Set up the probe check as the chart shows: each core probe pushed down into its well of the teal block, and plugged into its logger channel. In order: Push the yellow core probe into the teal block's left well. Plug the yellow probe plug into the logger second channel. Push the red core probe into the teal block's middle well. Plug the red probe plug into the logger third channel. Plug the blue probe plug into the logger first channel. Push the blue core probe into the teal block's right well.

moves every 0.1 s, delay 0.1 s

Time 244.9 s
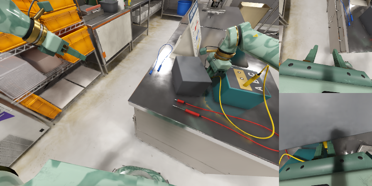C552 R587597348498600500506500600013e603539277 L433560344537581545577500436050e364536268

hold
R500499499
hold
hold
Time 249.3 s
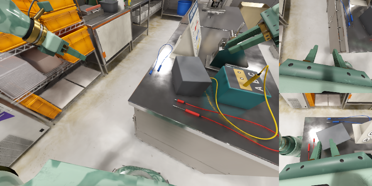C552 R571543328442575530530485594027e623534254 L433560344538581545577500436050e364536268

R484517446494507504500
R486530450491507498500
R490541457489506494500
R493550467489505491500
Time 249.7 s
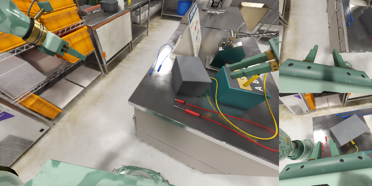C552 R565552305443576531541494591027e631539234 L433560344538581545577500436050e364537268

R495555478491503491500
R497556487494502494500
R497552494496502496500
R496546498498501497500
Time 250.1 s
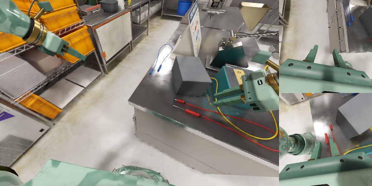C552 R563577297453585524545500589027e632542227 L433560344538581545577500436050e364536268

R495539501
R495533502
R495525502
R496517501
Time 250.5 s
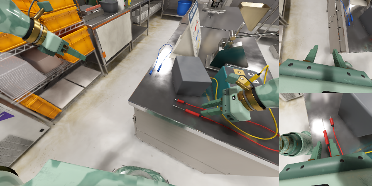C552 R560593297455586523545500589027e631547228 L433560344537581545577500436050e364536268

R498510501
R500503500500500500500
R500500499
hold
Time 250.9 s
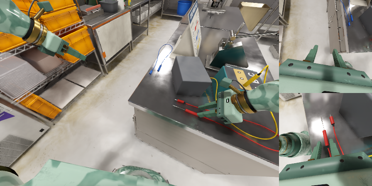C552 R560597298455586523545500589027e631549229 L433560344537581545577500436050e364536268

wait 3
R499499500
hold
hold
R500500500500500500506
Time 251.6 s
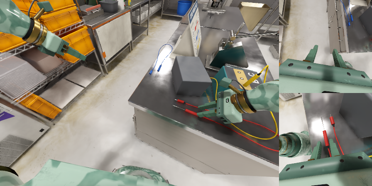C552 R559597298455586523545500589027e631549229 L433560344537581545577500436050e364536268

R499501501
R498503501500499500500
R497504501500498500500
R497504502500498499500
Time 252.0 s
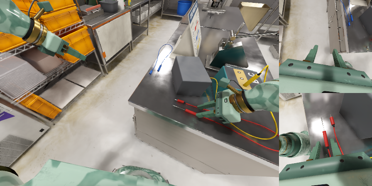C552 R559598298454586522544500590033e630550230 L433560344537581545577500436050e364536268

R497503502500498499500
R497503502500498500500
R497504502e499499505
R497504501500499500500
